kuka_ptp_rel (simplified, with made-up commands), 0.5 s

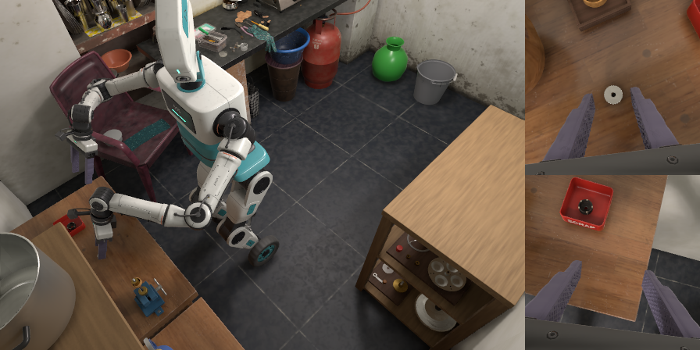R joints 72 39 -58 110 60 -97 -129, 539 -158 977, 45 7 -89, 17 -99 0, 82. L joints 67 25 -60 82 -128 87 33, 627 131 897, 39 -7 -92, -24 -97 -3, 49. Torso joints 336. Base. Camera 516 990 2040, -36 -50 -79, -77 64 -5

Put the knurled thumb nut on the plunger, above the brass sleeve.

R: PTP_REL {A1 -0.02, A2 0.00, A3 0.00, A4 -0.11, A5 0.00, A6 0.06, A7 -0.08}
L: PTP_REL {A1 -0.27, A2 -1.09, A3 -0.17, A4 -2.85, A5 -0.09, A6 -1.30, A7 0.27}
L: GRIP(38.6)
